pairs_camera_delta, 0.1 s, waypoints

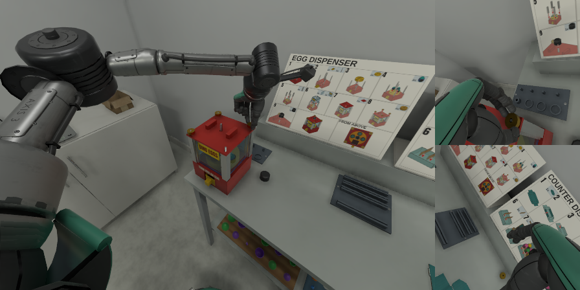R 580 82 197, 4 76 65, 16 -64 75, 96, tips 15 -12 123, 24 106 124, 6 106 126, -10 41 66, -22 39 60. L 111 -75 507, 7 75 66, 9 65 -75, 21, tips 14 -27 125, 24 -63 126, 7 -64 126, -10 -40 66, -21 -39 60. Base. Head 25 34. Camera 1307, -5 -76 -65

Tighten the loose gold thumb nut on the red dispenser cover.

R: position x=+0 y=+0 z=+1 rotation rx=-0.1 ry=+0.0 rz=-0.4 grip=-1 thumb thumb_x=+0 thumb_y=+0 thumb_z=+0 index index_x=+0 index_y=+0 index_z=+0 middle middle_x=+0 middle_y=+0 middle_z=+0 ring ring_x=+0 ring_y=+0 ring_z=-1 little little_x=+0 little_y=+0 little_z=+0 | L: position x=+0 y=+0 z=+0 rotation rx=+1.5 ry=+13.7 rz=+12.8 grip=-18 thumb thumb_x=+2 thumb_y=-16 thumb_z=-5 index index_x=-1 index_y=+3 index_z=-2 middle middle_x=-1 middle_y=+5 middle_z=-3 ring ring_x=+0 ring_y=+0 ring_z=-4 little little_x=+1 little_y=+0 little_z=-4 | base forward=+0 left=+0 turn_left=+0.0 | head pan=-0.1 tilt=+0.0
